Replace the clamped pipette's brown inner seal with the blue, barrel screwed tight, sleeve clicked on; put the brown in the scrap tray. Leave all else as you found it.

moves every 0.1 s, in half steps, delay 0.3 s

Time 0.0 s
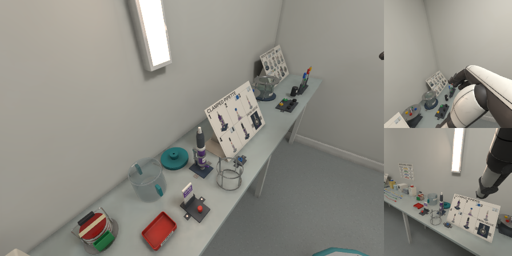C537 R658542407451563560559473576136t521485675i530648677m506649678r482650673l460647646e686519240

hold
Ri499500500m500498500
Ri497500500m500473498r500485502l500497502
Ri494500500m501437479r501441491l502469509
Ri493500499m502424446r502417458l509424494
Rm503448440r503433425l510416454
Rm502480459r502472437l506449436
Rm501496485r501496469l501488453
Rm500499491r501500493l500501482
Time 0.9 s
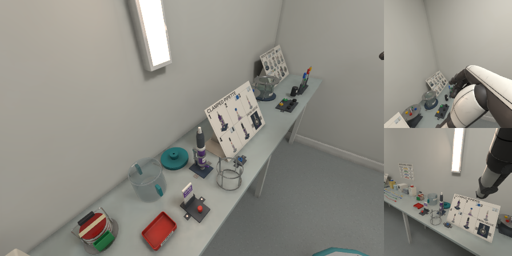C537 R658542407451563560559473576109t521484675i524647677m507582652r483585659l464605654e686519240

Rr501500497l500502494
Rr500500498l501501496 B502503502
Rl501500497 B507510509
Rl501500498 B515519517
B522529525
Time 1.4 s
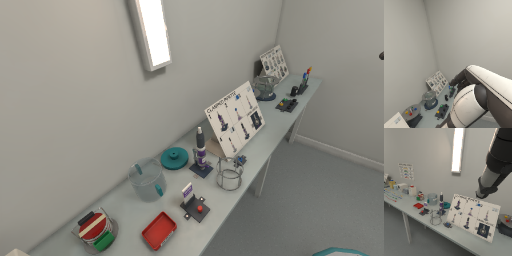C537 R658542407452563560559473576097t521484675i522643678m509562607r486557595l469555588e686519240

B528537532
B532545539
B535549543
B537553546
B537553546
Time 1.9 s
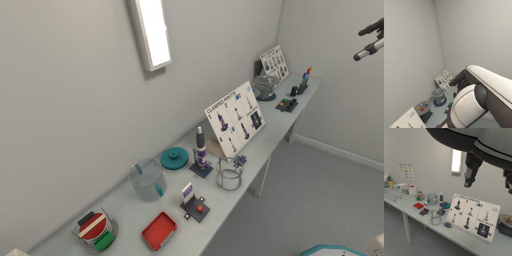C537 R635542410447563556554473580097t521484675i522643678m509562606r486557594l470555585e674519245

B536551544
B535548543
B531542538
B527536532
B521529525
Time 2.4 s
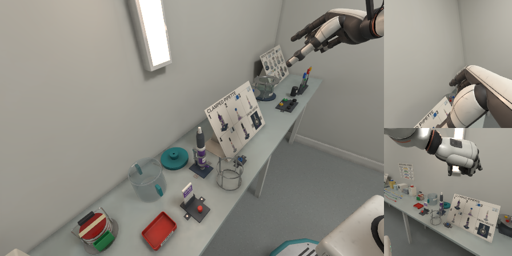C537 R584542410439563548541474587097t521484675i522643678m509562606r486557594l470555585e646519254

B514520517
B507509509
hold
hold
hold
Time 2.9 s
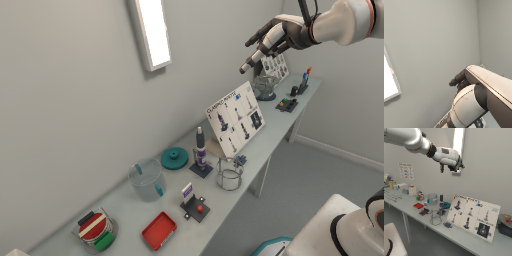C537 R542542405434564540530473592097t521484675i522643678m509562606r486557594l470555585e626519258

hold
hold
hold
hold
R500506500e500506500
